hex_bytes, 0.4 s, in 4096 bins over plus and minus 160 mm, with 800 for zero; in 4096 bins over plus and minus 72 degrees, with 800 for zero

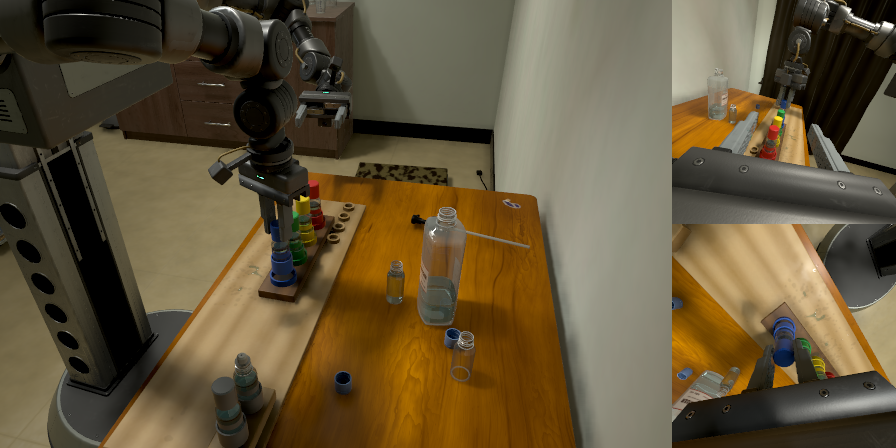R -104 456 681, 0 100 0, -77 0 64, 25. L -44 389 979, -14 1 -99, -99 -1 14, 70. Base. Camera 590, -1 55 84, 100 2 0

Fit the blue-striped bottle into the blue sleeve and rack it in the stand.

7F97F68DC800800800E868008008008008008005CD800800800
